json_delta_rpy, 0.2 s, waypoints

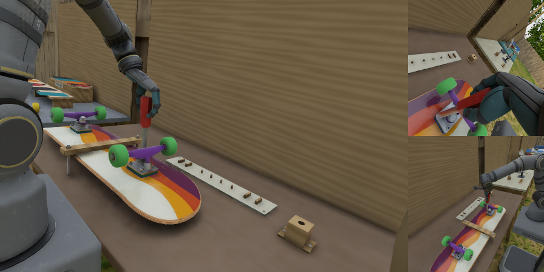R 407 155 235, 0 0 -100, 27 -96 0, 23, tips 12 21 104, 18 56 105, 3 57 105. Base. Camera 33 -398 377, 72 64 -28, 68 -72 14

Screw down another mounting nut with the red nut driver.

{"arm": {"position": {"x": 1.3, "y": 0.1, "z": 0.0}, "rotation": {"roll": -0.3, "pitch": 0.3, "yaw": -30.8}, "grip": 0.10, "thumb": {"thumb_x": 2.2, "thumb_y": 15.0, "thumb_z": -4.6}, "index": {"index_x": -0.6, "index_y": -9.7, "index_z": -2.8}, "middle": {"middle_x": 0.2, "middle_y": -5.8, "middle_z": -1.9}}, "base": {"forward": 0.0, "left": 0.2, "turn_left": 0.0}}
